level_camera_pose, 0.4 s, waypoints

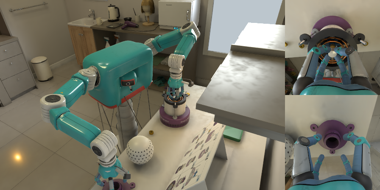R -159 707 469, 0 100 0, -99 0 -14, 74, tips 0 -43 123, 43 0 123, 0 44 123, -43 0 123. L 142 631 926, -1 100 -1, 14 -1 -99, 16, tips 0 15 123, 14 0 122, 0 -15 123, -15 0 123. Base. Camera 783, -3 55 84, 100 6 0
R460677367500600500401500486074t500500500i500500500m500500500r500500500 L536658482499600499514499401016t500500500i500500500m500500500r500500500 B500500500

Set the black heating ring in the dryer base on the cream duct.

R461686367500600500401500487073m500501500 L536653482500600499514499401020t500502500i503500500m500497500r498500500
